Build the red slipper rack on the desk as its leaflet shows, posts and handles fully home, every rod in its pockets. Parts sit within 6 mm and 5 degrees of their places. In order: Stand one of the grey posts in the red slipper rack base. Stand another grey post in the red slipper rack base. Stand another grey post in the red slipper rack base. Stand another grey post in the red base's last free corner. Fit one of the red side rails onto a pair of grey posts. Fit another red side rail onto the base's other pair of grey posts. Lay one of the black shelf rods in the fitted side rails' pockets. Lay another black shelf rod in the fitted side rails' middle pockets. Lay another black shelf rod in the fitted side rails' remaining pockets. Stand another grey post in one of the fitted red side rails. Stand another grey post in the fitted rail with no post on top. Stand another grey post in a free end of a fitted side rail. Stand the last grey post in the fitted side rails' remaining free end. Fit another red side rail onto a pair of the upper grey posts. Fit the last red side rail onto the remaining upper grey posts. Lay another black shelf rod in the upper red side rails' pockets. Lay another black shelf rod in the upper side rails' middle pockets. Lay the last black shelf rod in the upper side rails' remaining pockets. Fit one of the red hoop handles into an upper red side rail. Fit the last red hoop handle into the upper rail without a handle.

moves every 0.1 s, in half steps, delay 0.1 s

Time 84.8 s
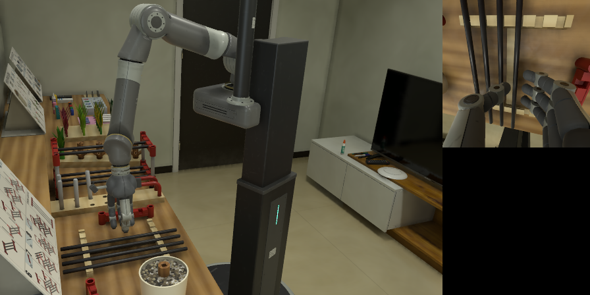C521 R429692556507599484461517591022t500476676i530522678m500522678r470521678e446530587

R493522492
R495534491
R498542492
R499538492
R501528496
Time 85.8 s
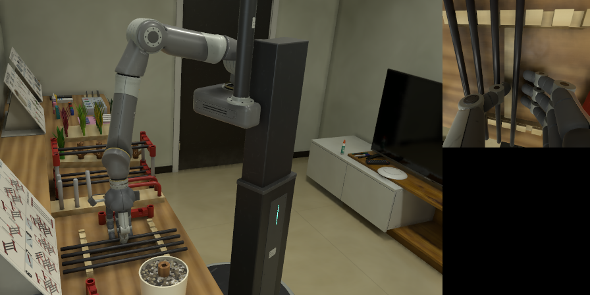C521 R428703554507599484461517591022t500476676i530522678m500522678r470521678e443540585

Ri500495500m500495500r500495500
Rt500506500i500495500r500495500
Rt500506500i500495500m500495500r500495500
Rt500506500i500495500m500495500r500495500
Rt500500499i500498500m500495500r500499500
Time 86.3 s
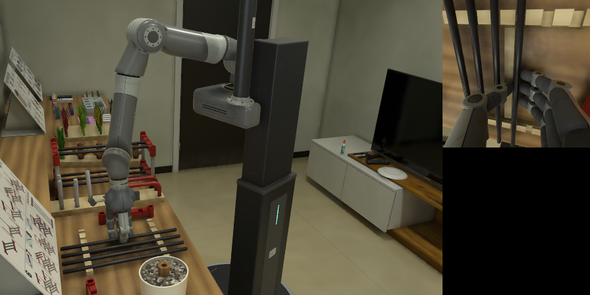C521 R428703554507598484461517591010t500482676i530516678m500516678r470516678e443540585

Rt500504498i500498499m500499499r500499499
Rt500508496i500497498m500498498r500497498
Rt500512496i500496498m500497498r500495498
Rt500511496m500496498
R500496500i500495498
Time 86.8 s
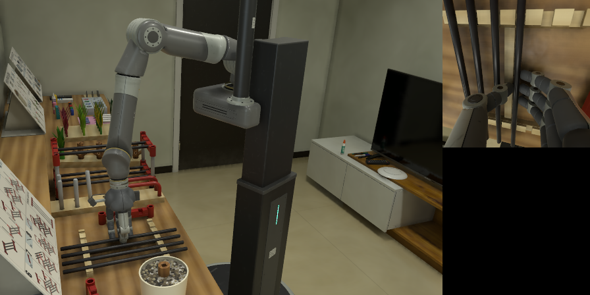C521 R428703554507598484461517591009t500484676i530516678m500516678r470515678e443540585

R500480500m500495498
R501460502
R498434507
R495412516
R489404531
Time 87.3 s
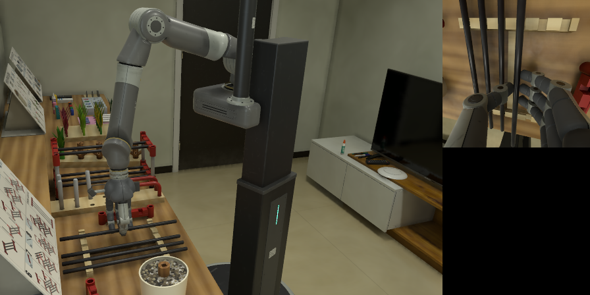C521 R428692555506598484461517591009t500484676i530515678m500516678r470515678e445532586

R484410547
R477422564
R470434577
R467450586
R466464591
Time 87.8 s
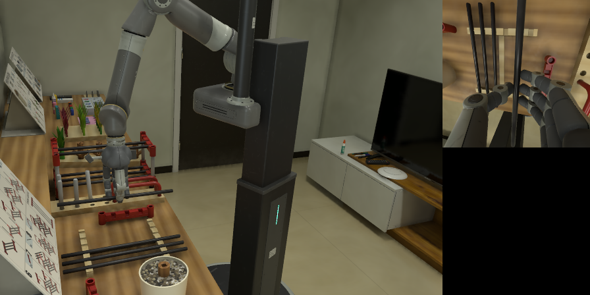C521 R421670571506598484461517591009t500484676i530515678m500516678r470515678e450512597

R466474595
R464478596
R464478598
R464478598
R464478598
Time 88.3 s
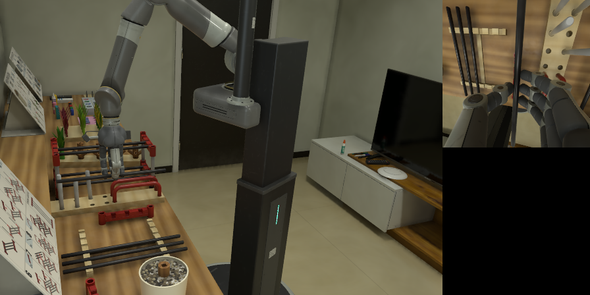C521 R412663597507598484461517591009t500484676i530515678m500516678r470515678e447505615

R462478596
R464478596
R464478598
R464478598
R464478596
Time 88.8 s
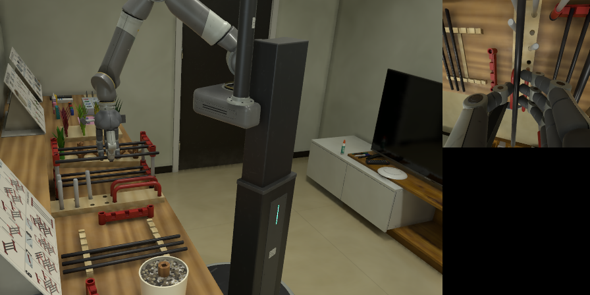C521 R402657624507598484461517591009t500484676i530515678m500516678r470515678e446503631

R464478596
R464478596
R464478596
R464478596
R466478597
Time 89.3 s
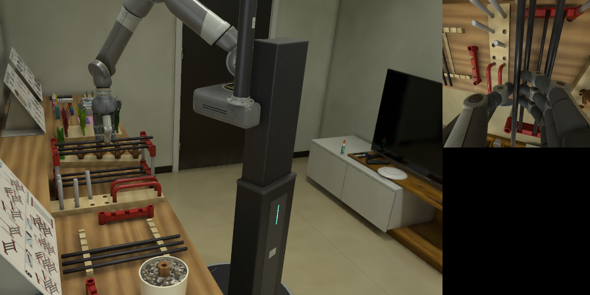C521 R391651650507598484461518590009t500484676i530515678m500516678r470515678e445505644

R466480597
R466496591
R470514577
R482530548
R493534517
